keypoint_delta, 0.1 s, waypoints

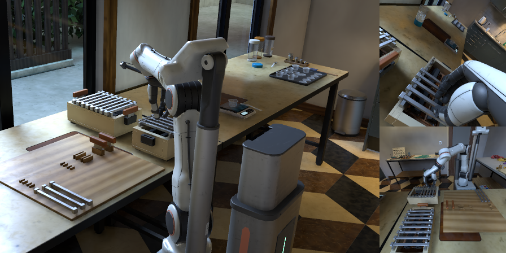R -62 700 1842, 2 100 1, 57 -2 82, 14, tips 21 49 176, 33 84 178, 9 84 178, -14 56 89, -31 56 81. Base. Camera 867, 3 38 93, 100 -8 0

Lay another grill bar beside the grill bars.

R458508434495499497501500504t500500500i500500500m500500500r500501504l501500502 B500500500
